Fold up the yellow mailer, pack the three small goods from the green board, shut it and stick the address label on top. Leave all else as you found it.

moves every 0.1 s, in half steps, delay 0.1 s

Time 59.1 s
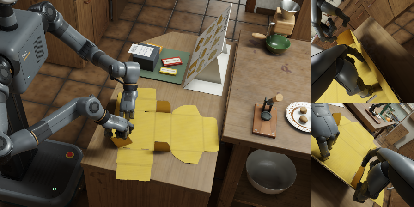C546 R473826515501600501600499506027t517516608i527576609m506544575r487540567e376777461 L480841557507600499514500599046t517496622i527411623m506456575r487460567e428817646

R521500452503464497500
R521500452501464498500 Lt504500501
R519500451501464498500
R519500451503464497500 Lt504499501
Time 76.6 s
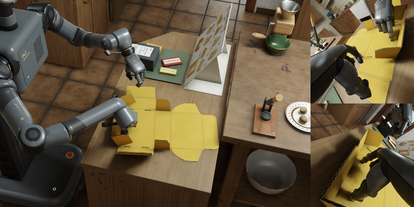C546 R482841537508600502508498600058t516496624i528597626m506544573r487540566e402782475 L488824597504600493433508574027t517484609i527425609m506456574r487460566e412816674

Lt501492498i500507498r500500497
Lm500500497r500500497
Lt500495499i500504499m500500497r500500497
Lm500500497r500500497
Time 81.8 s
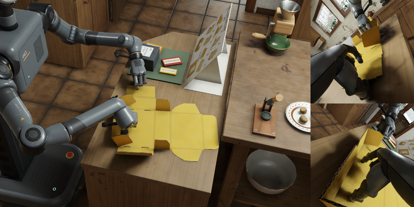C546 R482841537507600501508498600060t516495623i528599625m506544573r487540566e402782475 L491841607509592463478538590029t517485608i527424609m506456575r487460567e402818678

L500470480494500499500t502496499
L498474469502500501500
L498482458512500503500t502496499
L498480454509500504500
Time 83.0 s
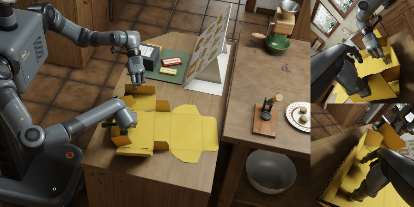C546 R482841536507600502508498600058t517495624i528597626m506544573r487540566e402782474 L489814578509594467477534591025t518481607i527424609m506456575r487460567e419815670

L496498413
L498516419t500501500
L500524435
L503512484502500501500
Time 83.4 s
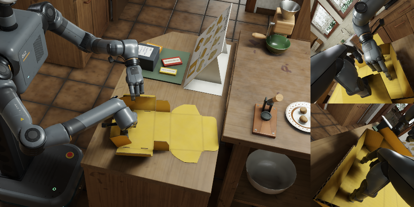C546 R482841537507600502508497600059t517495623i528597626m506544573r487540566e402782475 L488814560509594467477534591025t519481607i527424609m506456575r487460567e426814660

L507492535t499502501
R497524501 L507480560504500502500
L508480562t499502501
L509480556506502502500e498488525
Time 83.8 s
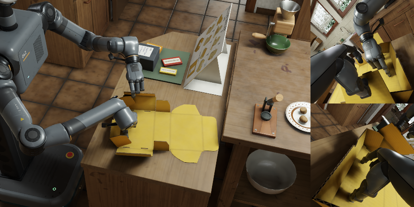C546 R482841537507600502508497600059t517495623i528596626m506544573r487540566e402782475 L488812567508595469477532592027t518483608i527424609m506456575r487460567e426813662

L507478551509502504500t499501500e504486521
L507474549510500502500
L508476547508500501500
L507486529506500502500
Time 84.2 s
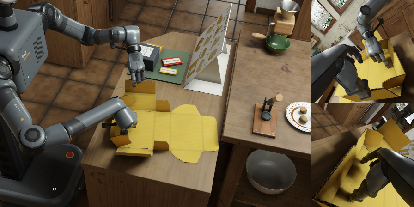C546 R482841537507600502508497600059t517495623i528596626m506544573r487540566e402782475 L489807578507596475477526594028t517484608i527424609m506456575r487460567e427810667

Lt500499500
hold
hold
hold
hold
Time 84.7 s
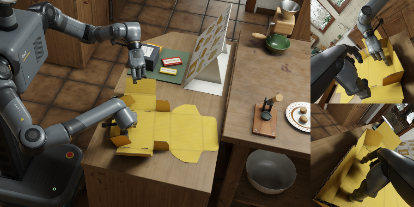C546 R482841537507600502508497600059t517495623i528596626m506544573r487540566e402782475 L489805581506597476476525594027t517484608i527424609m506456575r487460567e427809669

L504504502
hold
hold
L504502500
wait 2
L542512490506506501500t500494500i499506500
L579522477512510503500i499510500
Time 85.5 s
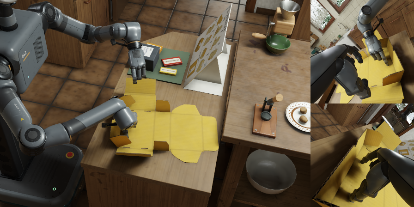C546 R482841537507600502508497600059t517495623i528596626m506544573r487540566e402782475 L489806581506597476476524594027t517484608i527424609m506456575r487460567e427809669

L595526471515512504500i499505500
L596528469516512503500i499505500
L593528470515512500500i500502500
L590532473515512500500t500498500
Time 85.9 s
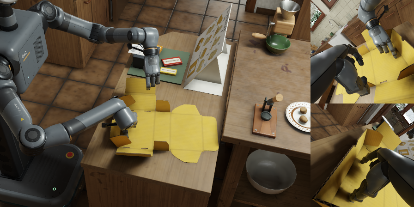C546 R482841537507600502508497600059t517495623i528596626m506544573r487540566e402782475 L507810576502599486484514598017t517478608i526432609m506456575r487460567e441800658

L580546476514512502500t500497500
L563562479514510502500t500499499i500502499
L538566488511506500500t501497498i500504498m500500498r500500498
L515558496505502498500t500500499i500501500m500500499r500499500
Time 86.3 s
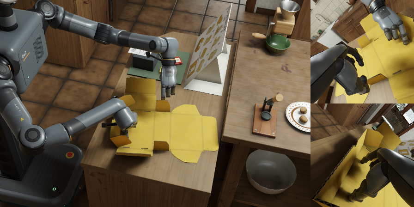C546 R482841537507600502508497600059t517495623i528597626m506544573r487540566e402782475 L523820571499600497493503600014t517475608i526434609m506456575r487460567e451788642

L506536501t500497500i500502500m500500499r500500499
L504516502t499499501i500498501m500500501r500500501
hold
hold
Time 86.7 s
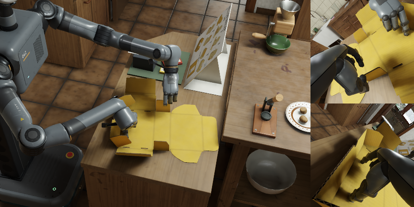C546 R482841537507600502508497600059t517495623i528597626m506544573r487540566e402782475 L525827571500600500494500600010t517473607i526436608m506456574r487460566e451789639

L502516501t501498500i500503500
L502528501t500495500i499505500
L502534501
L502530501t500497500i500505500
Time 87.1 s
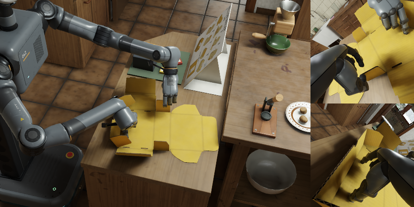C546 R482841537507600502508497600059t517495623i528596626m506544573r487540566e402782475 L525830571500600500494500600008t517471608i525437609m506456575r487460567e450790639

L502520501i499505500
L504508502t500499500i499505500
L504504502t500497500i499505500
Lt500496500i499505500
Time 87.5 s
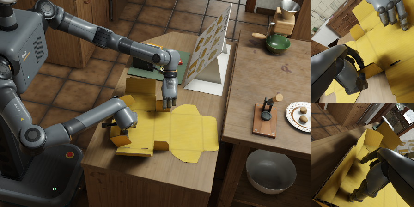C546 R482841537507600502508497600059t517495623i528597626m506544573r487540566e402782475 L524834571500600500494500600002t517468608i525443609m506456575r487460567e450791639

Lt500501500i499505500
Lt501496497i500504497m500500499r500500499
L497498501t502487493i499509492m500500497r500500497
L490494502t503480489i499514488
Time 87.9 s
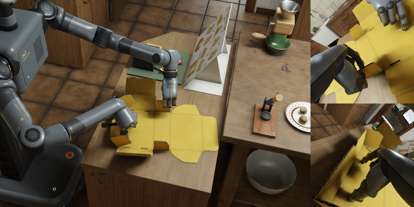C546 R482841537507600502508497600059t517495623i528597626m506544573r487540566e402782475 L524834571500600500494500600000t517467607i524449608m506456575r487460566e450791639

L482488501t502485493i499510493m500500497r500500497
L473486502501500498500t503484492i499512492m500500497r500500497
L466486503500500496500t503482491i499515490m500500497r500500497
L462488503500500496500t504480489i499517487m500500497r500500497
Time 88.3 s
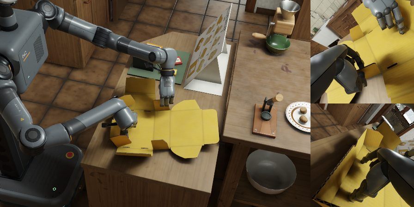C546 R482841537507600502508497600059t517495623i528597626m506544573r487540566e402782475 L521832571501600500494500600000t517464607i524450608m506455571r487460562e448794643

L458494502501500494500t505479487i499519484m500500497r500500497
L454500500499502491500i498520482m500500497
L454506502498502488500t506478487i499522481m500500497r500499498
L456512501498502488500m500500497
